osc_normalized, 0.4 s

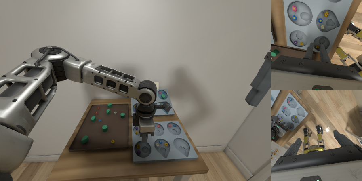R 344 -138 334, 0 0 -100, 0 -100 0, 110. L 380 131 64, 0 0 -100, -87 -49 0, 23. Base. Camera 121 40 430, 78 39 -49, 44 -90 0

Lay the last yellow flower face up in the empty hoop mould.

[0.000, 0.000, 0.000, 0.000, 0.000, 0.000, -1.00, -0.180, 0.499, -0.015, -0.004, -0.003, 0.000, 0.58, 0.000, 0.000, 0.000]
